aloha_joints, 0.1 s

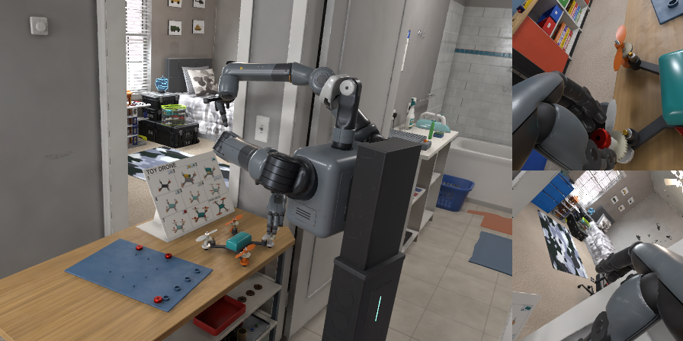R joints 142 21 -134 58 -75 70 -110, 686 -27 470, 24 -36 -90, 86 -36 37, 96, tips 17 -13 122, 29 106 123, 6 107 125, -18 107 121. L joints 93 14 -106 76 -60 89 30, 359 -48 88, 3 0 -100, 75 -66 2, 33, tips 17 -22 124, 26 -72 125, 6 -71 125, -13 -40 67. Torso joints 635. Base. Camera -689 1024 828, 70 -64 -32, -65 -75 8
[1.623, 0.247, -1.852, 1.333, -1.045, 1.553, 0.525, 0.35, 0.017, -0.022, 0.124, 0.026, -0.072, 0.125, 0.006, -0.071, 0.125, -0.013, -0.040, 0.067, 2.470, 0.373, -2.331, 1.018, -1.317, 1.227, -1.919, 1.00, 0.017, -0.013, 0.122, 0.029, 0.106, 0.123, 0.006, 0.107, 0.125, -0.018, 0.107, 0.121, 0.635, 0.000, 0.000, 0.000]

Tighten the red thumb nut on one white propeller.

[1.563, 0.375, -1.836, 1.390, -0.926, 1.401, 0.826, 0.35, 0.017, -0.022, 0.124, 0.026, -0.072, 0.125, 0.006, -0.071, 0.125, -0.013, -0.040, 0.067, 2.470, 0.372, -2.331, 1.016, -1.317, 1.228, -1.921, 1.00, 0.017, -0.013, 0.122, 0.029, 0.106, 0.124, 0.006, 0.107, 0.125, -0.018, 0.107, 0.121, 0.634, 0.000, 0.000, 0.000]
